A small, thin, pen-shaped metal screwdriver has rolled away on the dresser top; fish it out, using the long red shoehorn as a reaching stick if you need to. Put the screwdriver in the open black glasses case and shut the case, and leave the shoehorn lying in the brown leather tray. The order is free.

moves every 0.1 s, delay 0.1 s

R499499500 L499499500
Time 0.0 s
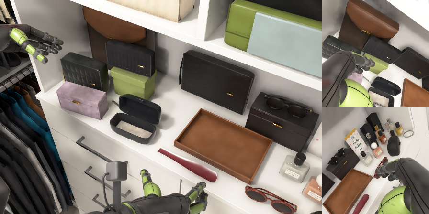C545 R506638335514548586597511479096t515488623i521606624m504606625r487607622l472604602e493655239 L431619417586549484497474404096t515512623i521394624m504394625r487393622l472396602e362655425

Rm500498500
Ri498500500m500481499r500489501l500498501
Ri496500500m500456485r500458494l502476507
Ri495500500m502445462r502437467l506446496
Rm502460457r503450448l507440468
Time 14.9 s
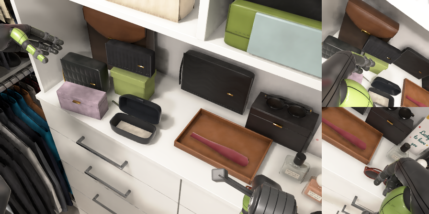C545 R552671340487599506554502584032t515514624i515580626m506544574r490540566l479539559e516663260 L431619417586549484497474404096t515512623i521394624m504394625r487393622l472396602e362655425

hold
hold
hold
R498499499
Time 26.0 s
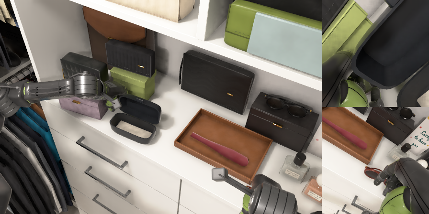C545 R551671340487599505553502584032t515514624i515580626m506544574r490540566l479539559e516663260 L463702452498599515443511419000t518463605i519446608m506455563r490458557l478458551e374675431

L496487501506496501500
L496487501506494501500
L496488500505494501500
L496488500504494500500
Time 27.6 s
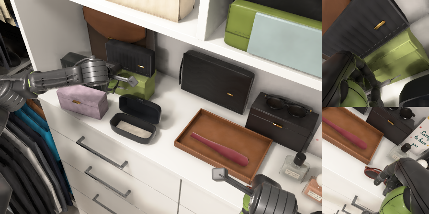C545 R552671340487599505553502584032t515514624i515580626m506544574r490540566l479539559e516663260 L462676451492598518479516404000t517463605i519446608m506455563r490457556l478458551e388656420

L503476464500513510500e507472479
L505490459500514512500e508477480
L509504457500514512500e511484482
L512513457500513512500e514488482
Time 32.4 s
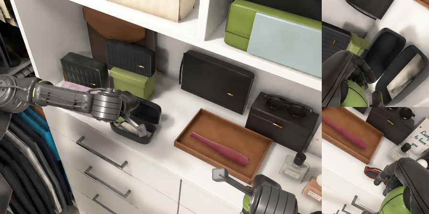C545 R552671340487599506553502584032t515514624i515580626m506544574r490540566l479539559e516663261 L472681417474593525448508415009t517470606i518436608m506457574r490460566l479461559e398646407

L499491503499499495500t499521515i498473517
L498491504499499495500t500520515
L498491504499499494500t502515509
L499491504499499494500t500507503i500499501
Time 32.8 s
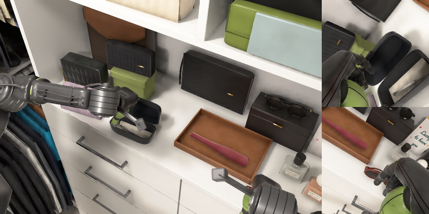C545 R551671340487599506553502584032t515514624i515580626m506544574r490540566l479539559e516663261 L473678419480595523450510414050t516496623i515406625m506457574r490460566l479461559e395646408

L499491503499499495500t500503501
L498490503499499495500
L498490504500500494500t499501500
L498491504500500494500t499500500
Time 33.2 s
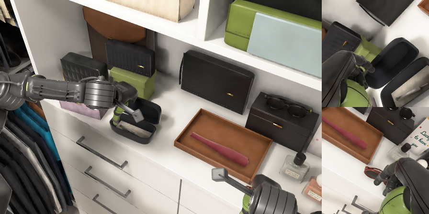C545 R551671340487599506553502584032t515514624i515580626m506544574r490540566l479539559e516663261 L473674420487597521451512413055t516501624i515405625m506457574r490460566l479461559e394646409

L499491504499499495500
L499491504499499495500
L500492506499499495500
L501493508499499495500
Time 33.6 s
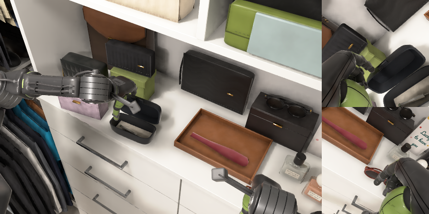C545 R551671340487599506553502584032t515514624i515580626m506544574r490540566l479539559e516663261 L474671422495598520454516413055t515501624i515406625m506457574r490460566l479461559e391645411

L502497511499499496500
L504501512
L505503513500500499500
L505504513
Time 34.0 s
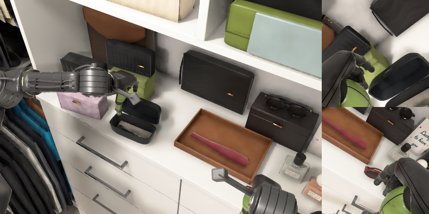C545 R551671340487599506553502584032t515514624i515580626m506544574r490540566l479539559e516663261 L476670427499598519455517412055t515501624i515406625m506457574r490460566l479461559e392647412

L505504513
L505505512e505503499
L503509509
L501514504
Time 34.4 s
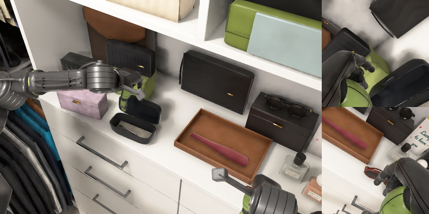C545 R552671340487599505553502584032t515514624i515580626m506544574r490540566l479539559e516663261 L479672432499598519455517412055t515501624i515406625m506457574r490460566l479461559e393649412

L498518500
L496519497
L493511490501500499500
L489499481502500498500
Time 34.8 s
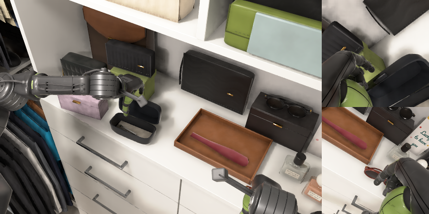C545 R551671340487599506553502584032t515514624i515580626m506544574r490540566l479539559e516663260 L479680433500598519455517412055t515501624i515406625m506457574r490460566l479461559e392652415

L486491475503500498500
L484491474504500498500e493488495
L485495474504500498500e493488495
L485500474504500498500
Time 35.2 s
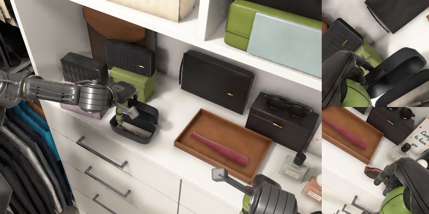C545 R551671340487599506553502584032t515514624i515580626m506544574r490540566l479539559e516663260 L474678422503597525456524414055t515501624i515405625m506457574r490460566l479461559e387647414

L486506475504500498500
L486511477504500498500
L488513480504500498500
L490513483503500499500
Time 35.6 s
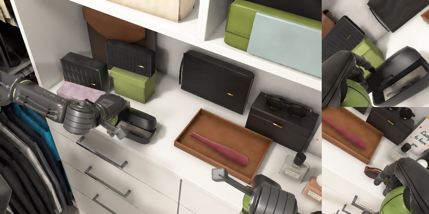C545 R551671340487599505553502584032t515514624i515580626m506544574r490540566l479539559e516663261 L468682412507595531457531415055t515501624i515405625m506457574r490460566l479461559e386646414

L493509489502500499500
L496504496
hold
hold
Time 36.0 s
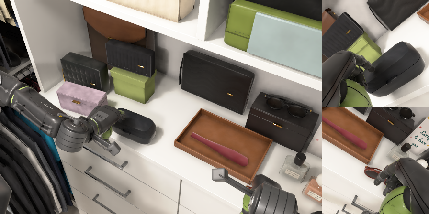C545 R551671340487599506553502584032t515514624i515580626m506544574r490540566l479539559e516663261 L467685408508594534457534416055t515501624i515405625m506457574r490460566l479461559e387647414

L499488496t500502500i500498500e499487490
L499477490500501501500t500511499i500489499e497478483
L499472480502506501500e497479482
L500473472504510501500
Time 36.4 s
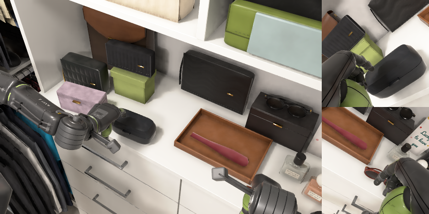C545 R551671340487599505553502584032t515514624i515580626m506544574r490540566l479539559e516663261 L467679406507594534455534417066t515508624i515397625m506457574r490460566l479461559e385640409

L500479468505513501500
L499486468505515502500
L499490469505515502500
L500492472504513501500
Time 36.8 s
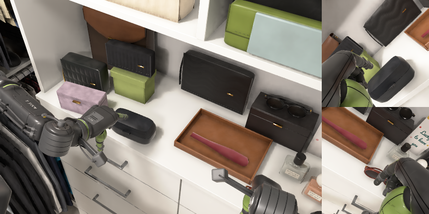C545 R551671340487599506553502584032t515514624i515580626m506544574r490540566l479539559e516663261 L468672394512592538441538429071t515512623i515396624m506457574r490460566l479461559e385636405

L500494477504510501500
L499495484503508501500
L498497491
hold
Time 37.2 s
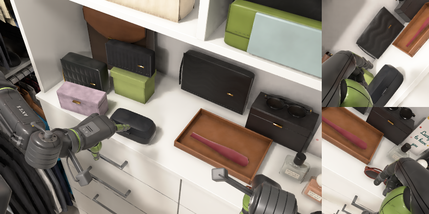C545 R552671340487599506553502584032t515514624i515580626m506544574r490540566l479539559e516663261 L468669384517589541429540442071t515512623i515396624m506457574r490460566l479461559e386635403

hold
hold
hold
hold
